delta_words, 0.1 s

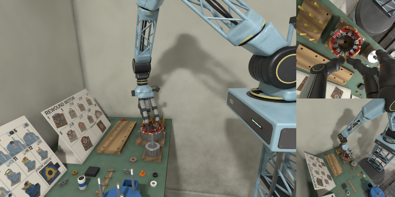R -32 382 902, 3 100 -8, 40 -9 -91, 2, tips 0 -14 175, 30 97 176, 0 11 177, -30 98 175. Base. Camera 1292, -1 30 95, 100 4 0

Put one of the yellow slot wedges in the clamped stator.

R left 6 down 14 near 7 cw 3 close 2t500511495i500499500m500481491r500497501 B500500500
